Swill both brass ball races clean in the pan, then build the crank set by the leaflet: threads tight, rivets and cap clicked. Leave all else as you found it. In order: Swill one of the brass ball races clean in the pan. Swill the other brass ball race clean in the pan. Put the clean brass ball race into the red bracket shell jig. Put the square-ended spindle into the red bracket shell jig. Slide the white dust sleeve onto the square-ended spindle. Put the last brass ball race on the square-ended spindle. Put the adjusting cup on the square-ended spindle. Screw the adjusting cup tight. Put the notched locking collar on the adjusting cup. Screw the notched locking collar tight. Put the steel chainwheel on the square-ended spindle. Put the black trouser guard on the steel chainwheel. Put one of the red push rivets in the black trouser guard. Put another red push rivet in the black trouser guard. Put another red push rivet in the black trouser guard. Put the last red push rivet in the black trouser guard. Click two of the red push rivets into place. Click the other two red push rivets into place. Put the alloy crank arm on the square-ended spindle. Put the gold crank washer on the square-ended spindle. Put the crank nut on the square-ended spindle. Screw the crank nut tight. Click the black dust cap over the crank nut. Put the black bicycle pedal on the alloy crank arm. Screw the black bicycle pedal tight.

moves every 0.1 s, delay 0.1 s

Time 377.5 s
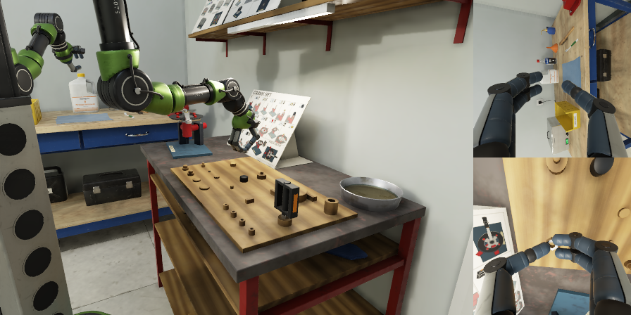C518 R503571506505600502420506440004t500489630i512509631m488511631e430513429 L318495600498530595500595470030t500524645i512477646m488477646e320511482

R469468555501488500500
R466469555500488500500t500506497m500495497
R463470553500488501500
R461471552500488501500
R459472551500488501500
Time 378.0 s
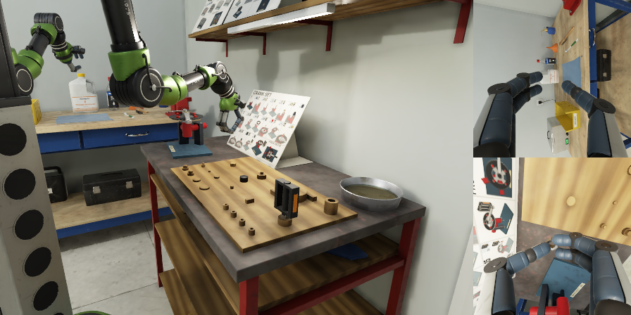C518 R490559529505600503431506428004t500489630i512509631m488511631e434512439 L318495600498530595500595470030t500524645i512477646m488477646e320511482

R457473550500488500500
R455474548500488500500
R452475546501488500500
R450476545501488500500
R448477543501488500500
